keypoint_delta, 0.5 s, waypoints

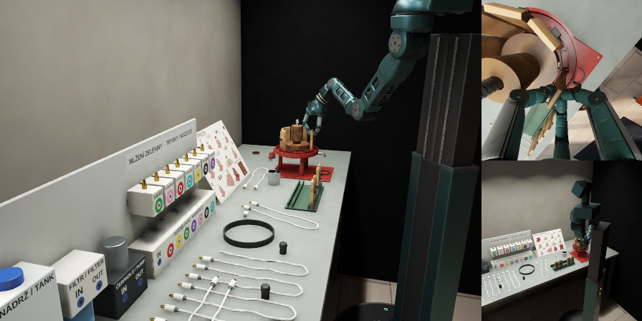R 352 430 1888, -7 100 2, 95 7 -30, 6, tips 0 -19 153, 7 4 148, -7 4 148. Base. Camera 637, 0 29 96, 100 1 0

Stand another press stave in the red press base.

R500500500477499508523503493t500497500i516509505m484509505 B500500500
